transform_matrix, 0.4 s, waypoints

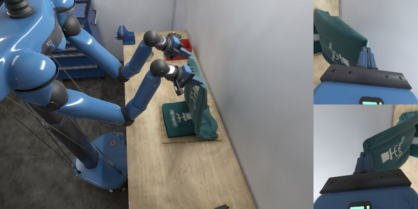R 671 -117 1391, 87 2 -50, -50 -2 -87, 4. L 666 85 1392, 87 2 -50, 50 2 87, 3. Base. Camera 378 -643 1991, 11 57 -81, 99 -15 3
right matrix: 0.028 -0.498 0.867 0.671 -1.000 -0.019 0.021 -0.117 0.006 -0.867 -0.498 1.391; gripper: 0.004
left matrix: -0.027 0.497 0.868 0.666 1.000 0.015 0.023 0.085 -0.002 0.868 -0.497 1.392; gripper: 0.003
base: 0.000 0.000 0.000

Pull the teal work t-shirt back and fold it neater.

right matrix: 0.027 -0.488 0.872 0.614 -1.000 -0.016 0.022 -0.119 0.003 -0.873 -0.488 1.335; gripper: 0.000
left matrix: -0.026 0.487 0.873 0.608 1.000 0.012 0.023 0.085 0.000 0.874 -0.487 1.336; gripper: 0.000
